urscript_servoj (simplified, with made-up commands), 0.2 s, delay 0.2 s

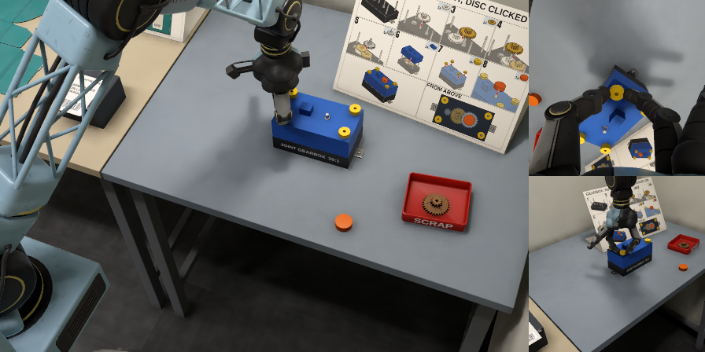R joints 34 36 18 102 -15 43 -41, 681 -237 119, 0 0 -100, 85 52 0, 19, tips 0 -22 176, 30 126 156, 0 20 178, -30 126 155. Torso joints 485. Base. Camera -259 -683 1291, 52 28 -80, 39 -92 -6
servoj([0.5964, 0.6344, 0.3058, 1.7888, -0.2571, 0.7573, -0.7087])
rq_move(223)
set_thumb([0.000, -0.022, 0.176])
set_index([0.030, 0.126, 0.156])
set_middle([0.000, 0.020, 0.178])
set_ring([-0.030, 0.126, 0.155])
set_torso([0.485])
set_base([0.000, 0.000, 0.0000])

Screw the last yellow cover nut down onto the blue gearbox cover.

servoj([0.4372, 0.6154, 0.0970, 1.7903, -0.0794, 0.7382, -0.0481])
rq_move(248)
set_thumb([0.000, -0.013, 0.173])
set_index([0.030, 0.127, 0.155])
set_middle([0.000, 0.006, 0.173])
set_base([0.000, 0.000, 0.0003])
